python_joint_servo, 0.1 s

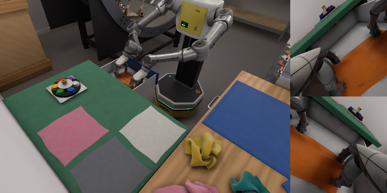R joints 34 40 -49 101 18 -75 66, 677 -231 702, 0 0 -100, 99 -15 0, 61, tips 12 12 134, 26 89 136, 7 89 135, -11 44 71. L joints 76 23 -85 67 -131 52 -114, 707 -37 702, 0 0 -100, -98 18 0, 64, tips 12 -10 134, 25 -89 135, 7 -91 135, -11 -44 71. Torso joints 627. Base. Camera 1431 614 1593, -55 -43 -71, -66 75 6
right.servo_j([0.596, 0.704, -0.854, 1.760, 0.323, -1.303, 1.149])
right.gripper.move(0.061)
right.move_thumb(0.012, 0.012, 0.134)
right.move_index(0.026, 0.089, 0.136)
right.move_middle(0.007, 0.089, 0.135)
right.move_ring(-0.011, 0.044, 0.071)
left.servo_j([1.322, 0.408, -1.487, 1.176, -2.287, 0.902, -1.991])
left.gripper.move(0.064)
left.move_thumb(0.012, -0.010, 0.134)
left.move_index(0.025, -0.089, 0.135)
left.move_middle(0.007, -0.091, 0.135)
left.move_ring(-0.011, -0.044, 0.071)
torso.move(0.627)
base.move(0.000, 0.000, 0.000)

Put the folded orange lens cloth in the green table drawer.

right.servo_j([0.594, 0.705, -0.854, 1.762, 0.325, -1.303, 1.149])
right.move_thumb(0.012, 0.015, 0.134)
right.move_index(0.026, 0.090, 0.136)
right.move_middle(0.007, 0.090, 0.135)
right.move_ring(-0.011, 0.044, 0.070)
left.servo_j([1.321, 0.409, -1.488, 1.178, -2.288, 0.902, -1.988])
left.gripper.move(0.066)
left.move_thumb(0.011, -0.009, 0.134)
left.move_middle(0.007, -0.092, 0.135)
